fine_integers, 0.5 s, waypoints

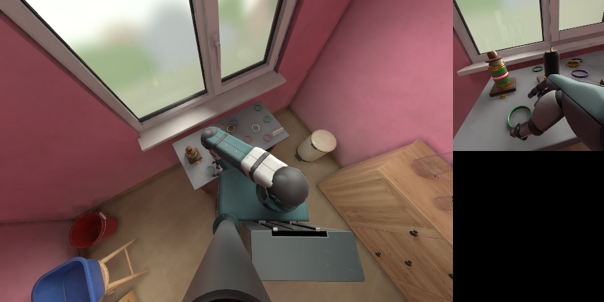R 251 264 37, -2 78 -63, 100 3 0, 48, tips 15 4 125, 15 89 126, 6 44 74. Camera -4 174 1023, 36 0 -93, 1 -100 0
25070,26401,3660,-16599,-17108,-7947,4790,1489,357,12464,1470,8930,12574,619,4365,7388

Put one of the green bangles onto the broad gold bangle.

24925,27730,2407,-16344,-17292,-7823,4761,1471,371,12466,1474,8951,12573,620,4354,7314
